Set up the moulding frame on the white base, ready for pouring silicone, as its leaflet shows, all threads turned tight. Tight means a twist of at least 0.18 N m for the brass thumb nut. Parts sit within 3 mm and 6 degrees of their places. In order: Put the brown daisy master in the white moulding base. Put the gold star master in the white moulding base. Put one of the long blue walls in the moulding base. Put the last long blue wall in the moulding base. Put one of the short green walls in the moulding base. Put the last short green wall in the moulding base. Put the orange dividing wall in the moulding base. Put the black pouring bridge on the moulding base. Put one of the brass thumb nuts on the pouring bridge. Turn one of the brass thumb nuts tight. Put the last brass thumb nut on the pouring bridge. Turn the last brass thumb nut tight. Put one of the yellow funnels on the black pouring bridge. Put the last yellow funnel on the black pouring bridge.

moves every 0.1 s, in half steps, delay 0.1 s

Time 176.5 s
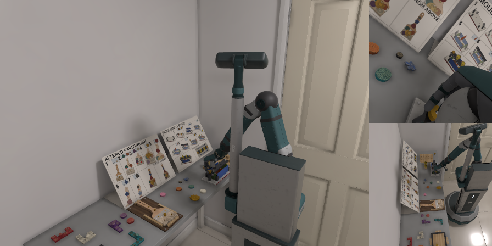C519 R532697585500600500433500575013t515525625i515562624m506543574e590575528

R495496510500498500500
R491496511
R496502501500500500500i499490501
Ri504471503
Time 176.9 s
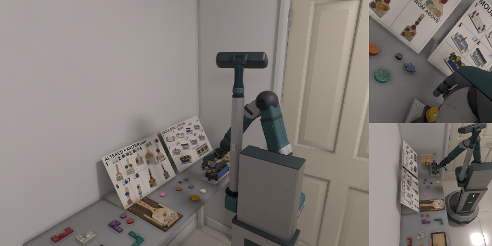C519 R531697586500600499432500574032t515525625i511601623m506543574e590574527

Ri504471502
hold
Ri501493499
hold
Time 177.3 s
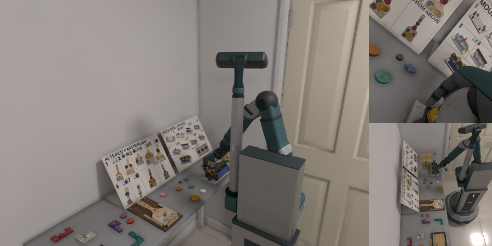C519 R530697586500600500432500574017t515525625i515571626m506543574e590575527

hold
hold
R500484500t500494500i500506500
R503470506
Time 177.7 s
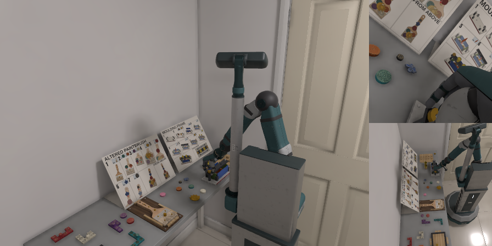C519 R530695586500600500432500574018t515524625i515570625m506543574e591574526

R509462524501504499500
R518464546503506497500i500501500
R531476569504510496500
R544486584504512496500
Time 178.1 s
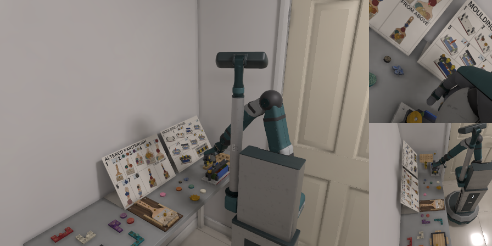C519 R534688595501600502436499577024t515520625i515574625m506543574e594573526

R555494596505514493500
R562498606505516493500
R567502609506516495500
R572502608506516495500
